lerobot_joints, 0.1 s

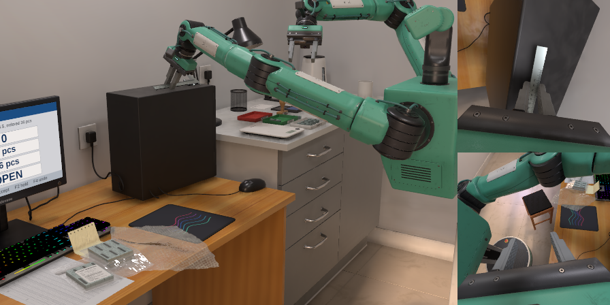R joints 144 25 -117 95 -3 64 -63, 462 39 483, -25 68 -69, 94 34 0, 60. L joints 110 8 -95 29 91 -77 -73, 897 176 382, 51 -2 -86, 86 -5 51, 15. Torso joints 517. Camera -340 1638 652, 54 -80 -26, -83 -56 0
{"right_j1.pos": 144.0, "right_j2.pos": 25.3, "right_j3.pos": -116.7, "right_j4.pos": 94.7, "right_j5.pos": -3.0, "right_j6.pos": 63.5, "right_j7.pos": -63.2, "right_grip.pos": 55, "left_j1.pos": 109.6, "left_j2.pos": 8.4, "left_j3.pos": -94.7, "left_j4.pos": 28.5, "left_j5.pos": 91.3, "left_j6.pos": -76.6, "left_j7.pos": -72.5, "left_grip.pos": 14, "t1.pos": 516.8}

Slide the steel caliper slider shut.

{"right_j1.pos": 143.9, "right_j2.pos": 25.3, "right_j3.pos": -116.7, "right_j4.pos": 94.6, "right_j5.pos": -3.0, "right_j6.pos": 63.5, "right_j7.pos": -63.2, "right_grip.pos": 55, "left_j1.pos": 109.2, "left_j2.pos": 8.5, "left_j3.pos": -94.6, "left_j4.pos": 28.5, "left_j5.pos": 91.1, "left_j6.pos": -76.0, "left_j7.pos": -72.5, "left_grip.pos": 0, "t1.pos": 516.9}
